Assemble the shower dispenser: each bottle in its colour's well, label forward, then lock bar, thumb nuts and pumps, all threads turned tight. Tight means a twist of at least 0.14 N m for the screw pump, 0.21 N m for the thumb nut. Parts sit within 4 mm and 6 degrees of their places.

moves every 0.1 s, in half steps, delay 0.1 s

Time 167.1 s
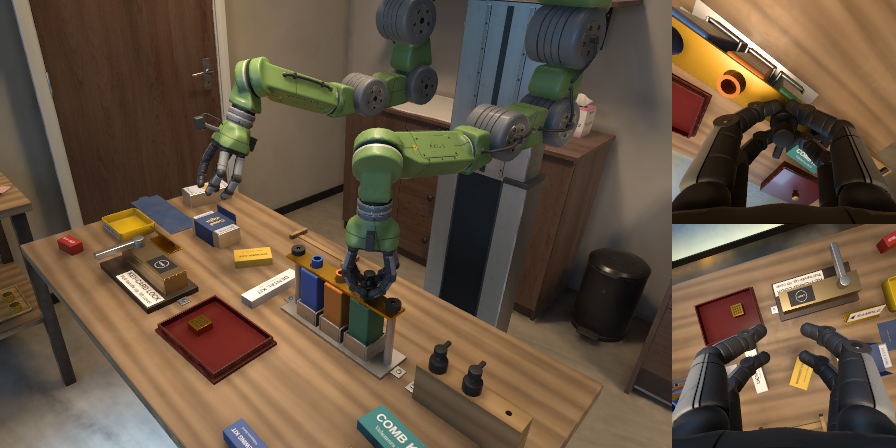C528 R436611494463588472448506586037t518474646i518526646m482526646r482474646e520573557 L519632434500600501596500472003t519509645i518490646m482491645r482508645e581572480

L501496501500612500500
L501496501499612501500
L503496503499614501500
L503496503500614500500
L501496501500612500500
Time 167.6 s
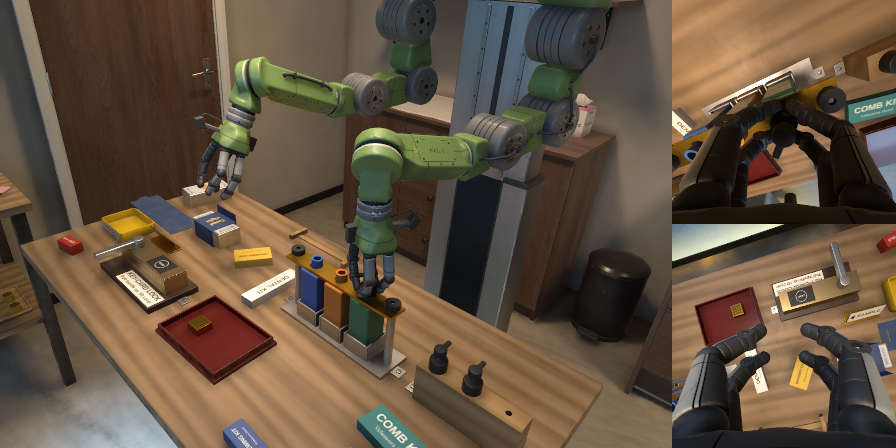C528 R436611494463588472448506586037t518474646i518526646m482526646r482474646e520573557 L519632434500600500522500403003t519509645i518490646m482491645r482508646e581577480

L501496501500612500500
L501496501500612500500
L501496501500612500500
L503496503499614501500
L503496500499604501500
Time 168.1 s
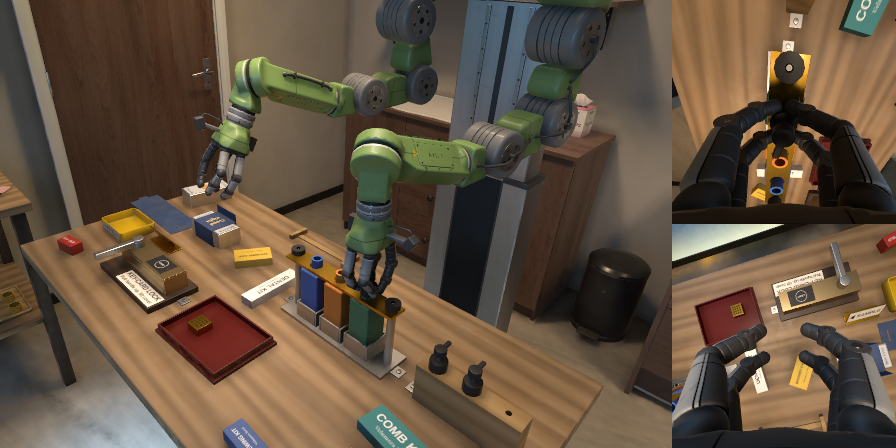C528 R436611494463588472448506586037t518474646i518526646m482526646r482474646e520573557 L519632434501600500426500432003t519509645i518490646m482491645r482508646e580581480

L503496500500584500500
L501496501500556500500
L501496501500526500500
hold
hold
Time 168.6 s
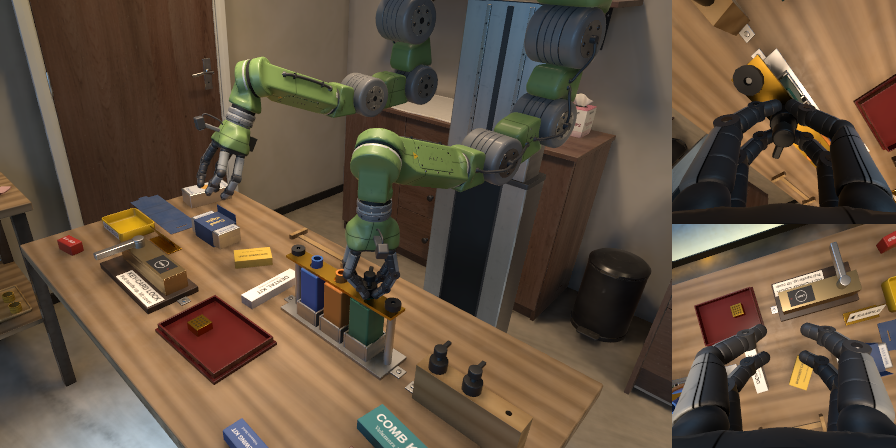C528 R436611494463588472448506586037t518474646i518526646m482526646r482474646e520573557 L519633434500600500400500491003t519509645i518490646m482491645r482508646e580584480

Lt499492497i501514494m501512495r501487495
Lt500497499i500505498m500504498r500495498
Lt500501500i500499500m500499500r500501500
L503496500500496500500i500499500
L503496500500482500500t500502499i500499499m500499499r500501499
L501498501500464500500t500502499i500499499m500498499r500502499
L503498503500442500500t499506500i500494500m500494500r500508500
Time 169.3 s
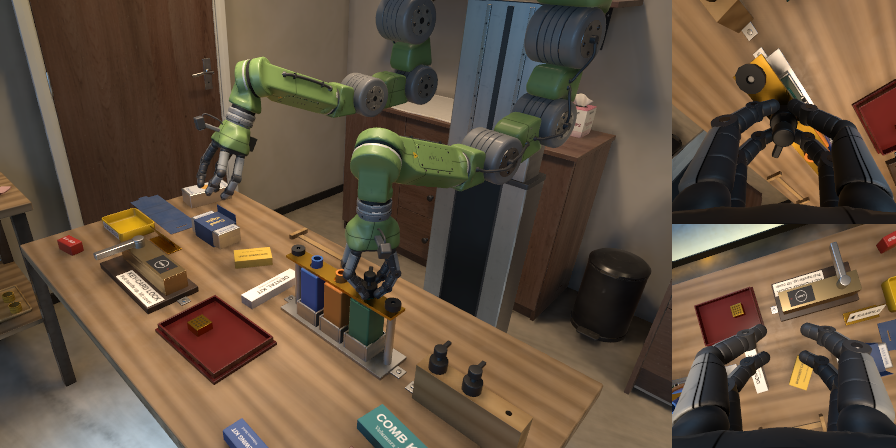C528 R436611494463588472448506586037t518474646i518526646m482526646r482474646e520573557 L519632434500600500403500478009t520512645i518487646m482488645r482511646e580583480

L503496503500424500500t499514501i500487500m500486500r500516500
L503496503500406500500t499514501i500483500m500484500r500519500
L503500503500394500500i500490501m500490501r500512501
L503500500500390500500t500503501i500497501r500504501
L503500500500390500500r500499501
